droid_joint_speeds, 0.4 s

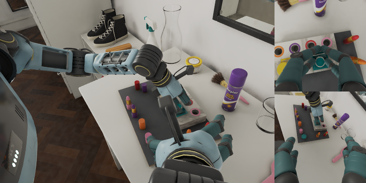R joints 28 36 -8 136 73 -94 62, 424 -111 252, 39 64 -66, 92 -23 32, 112, tips 19 -66 131, 19 66 131, -19 66 131, -19 -66 131. L joints 40 30 -46 108 32 -89 130, 544 118 73, 48 -9 -87, -17 -99 0, 0, tips 19 8 131, 19 -6 130, -19 -19 131, -19 18 131. Torso joints 622. Camera 305 -282 572, 16 71 -69, 95 -31 -10

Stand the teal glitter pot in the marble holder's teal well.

[0.00, 0.00, 0.00, 0.00, 0.00, 0.00, 0.00, 0.00, 0.000, 0.000, 0.000, 0.000, 0.000, 0.000, 0.000, 0.000, 0.000, 0.000, 0.000, 0.000, 0.07, -0.02, 0.04, 0.06, 0.06, -0.12, -0.01, 0.65, 0.000, 0.055, 0.004, 0.000, -0.066, 0.006, 0.000, -0.040, 0.005, 0.000, 0.040, 0.004, 0.000]
